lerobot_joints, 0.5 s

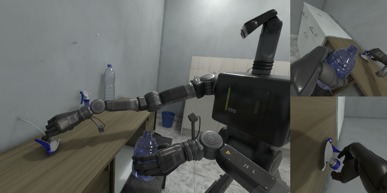R joints 68 25 -40 36 69 -24 -84, 806 -351 51, 71 -40 -58, 58 80 17, 28, tips 15 17 124, 15 76 125, 6 43 74, -10 40 66, -21 39 60. L joints 52 24 -73 115 -10 -65 143, 506 -65 78, 44 -81 -38, -88 -48 0, 67, tips 15 -7 124, 21 -87 126, 4 -90 125, -12 -93 122, -27 -91 109. Torso joints 261. Camera 711 301 385, -46 -86 -24, -89 45 7
{"right_j1.pos": 67.7, "right_j2.pos": 25.0, "right_j3.pos": -39.5, "right_j4.pos": 36.5, "right_j5.pos": 68.8, "right_j6.pos": -24.1, "right_j7.pos": -84.0, "right_grip.pos": 29, "right_thumb_x.pos": 14.9, "right_thumb_y.pos": 16.9, "right_thumb_z.pos": 124.2, "right_index_x.pos": 15.1, "right_index_y.pos": 76.5, "right_index_z.pos": 125.4, "right_middle_x.pos": 6.0, "right_middle_y.pos": 43.4, "right_middle_z.pos": 74.3, "right_ring_x.pos": -9.9, "right_ring_y.pos": 40.1, "right_ring_z.pos": 65.6, "right_little_x.pos": -21.4, "right_little_y.pos": 38.7, "right_little_z.pos": 59.6, "left_j1.pos": 51.8, "left_j2.pos": 24.4, "left_j3.pos": -73.4, "left_j4.pos": 115.2, "left_j5.pos": -10.0, "left_j6.pos": -65.4, "left_j7.pos": 143.1, "left_grip.pos": 69, "left_thumb_x.pos": 14.8, "left_thumb_y.pos": -7.1, "left_thumb_z.pos": 124.1, "left_index_x.pos": 21.1, "left_index_y.pos": -87.2, "left_index_z.pos": 125.6, "left_middle_x.pos": 4.0, "left_middle_y.pos": -90.2, "left_middle_z.pos": 125.2, "left_ring_x.pos": -12.4, "left_ring_y.pos": -93.5, "left_ring_z.pos": 121.7, "left_little_x.pos": -27.5, "left_little_y.pos": -91.0, "left_little_z.pos": 108.6, "t1.pos": 260.6}

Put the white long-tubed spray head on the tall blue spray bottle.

{"right_j1.pos": 69.2, "right_j2.pos": 22.8, "right_j3.pos": -38.0, "right_j4.pos": 30.7, "right_j5.pos": 74.1, "right_j6.pos": -23.5, "right_j7.pos": -92.2, "right_grip.pos": 29, "right_thumb_x.pos": 15.0, "right_thumb_y.pos": 17.1, "right_thumb_z.pos": 124.1, "right_index_x.pos": 15.0, "right_index_y.pos": 76.8, "right_index_z.pos": 125.4, "right_middle_x.pos": 6.0, "right_middle_y.pos": 43.8, "right_middle_z.pos": 74.7, "right_ring_x.pos": -9.9, "right_ring_y.pos": 40.2, "right_ring_z.pos": 65.5, "right_little_x.pos": -20.8, "right_little_y.pos": 39.1, "right_little_z.pos": 59.3, "left_j1.pos": 51.8, "left_j2.pos": 24.4, "left_j3.pos": -73.3, "left_j4.pos": 115.3, "left_j5.pos": -9.9, "left_j6.pos": -65.5, "left_j7.pos": 143.0, "left_grip.pos": 54, "left_thumb_x.pos": 16.8, "left_thumb_y.pos": -46.1, "left_thumb_z.pos": 117.1, "left_index_x.pos": 20.1, "left_index_y.pos": -66.2, "left_index_z.pos": 123.6, "left_middle_x.pos": 4.0, "left_middle_y.pos": -78.5, "left_middle_z.pos": 123.4, "left_ring_x.pos": -12.5, "left_ring_y.pos": -87.3, "left_ring_z.pos": 122.4, "left_little_x.pos": -26.6, "left_little_y.pos": -89.1, "left_little_z.pos": 109.6, "t1.pos": 260.7}
